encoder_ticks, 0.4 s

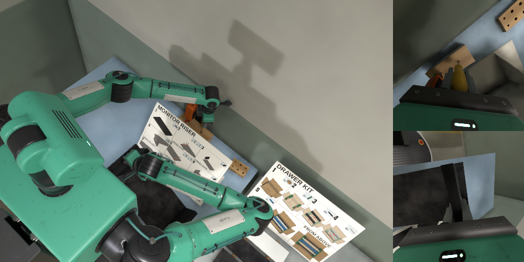R joints 64 28 -97 137 47 -62 -67, 302 51 269, 2 57 -82, 2 82 57, 16. L joints 69 1 -83 49 70 -79 0, 712 -21 166, 2 -3 -100, -74 -67 1, 27. Torso joints 847. Base. Camera 14 -324 1378, 45 22 -86, 63 -77 14
2782,2369,944,3604,2582,1346,1290,16,2829,2064,1105,2601,2842,1151,2047,27,847,0,0,2048

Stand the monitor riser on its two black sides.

2778,2373,942,3610,2564,1348,1290,0,2820,2060,1103,2589,2837,1161,2042,0,847,0,0,2048
